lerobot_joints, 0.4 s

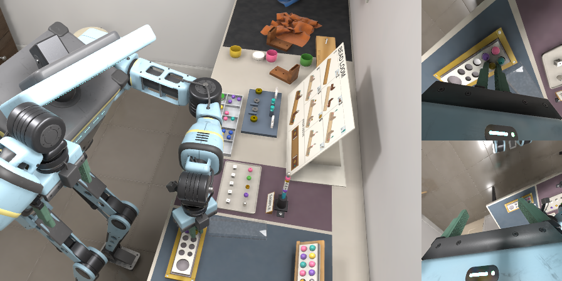R joints 154 52 -72 119 -47 115 -100, 326 -236 336, 0 0 -100, 0 100 0, 110. L joints 118 5 -92 81 88 -88 44, 514 -36 27, 0 0 -100, 53 85 0, 14. Torso joints 353. Base. Camera 790 -550 1031, -28 62 -73, 91 42 0
{"right_j1.pos": 154.4, "right_j2.pos": 52.3, "right_j3.pos": -72.4, "right_j4.pos": 118.9, "right_j5.pos": -47.0, "right_j6.pos": 115.0, "right_j7.pos": -100.1, "right_grip.pos": 100, "left_j1.pos": 118.3, "left_j2.pos": 5.4, "left_j3.pos": -91.6, "left_j4.pos": 80.8, "left_j5.pos": 87.6, "left_j6.pos": -87.9, "left_j7.pos": 43.7, "left_grip.pos": 13, "t1.pos": 352.8, "forward.pos": 0.0, "left.pos": 0.0, "turn_left.pos": 0.0}

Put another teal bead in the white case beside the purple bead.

{"right_j1.pos": 154.4, "right_j2.pos": 52.3, "right_j3.pos": -72.4, "right_j4.pos": 118.9, "right_j5.pos": -47.0, "right_j6.pos": 115.0, "right_j7.pos": -100.0, "right_grip.pos": 100, "left_j1.pos": 118.4, "left_j2.pos": 5.4, "left_j3.pos": -91.5, "left_j4.pos": 80.8, "left_j5.pos": 87.6, "left_j6.pos": -87.9, "left_j7.pos": 43.7, "left_grip.pos": 26, "t1.pos": 352.8, "forward.pos": 0.0, "left.pos": 0.0, "turn_left.pos": 0.0}
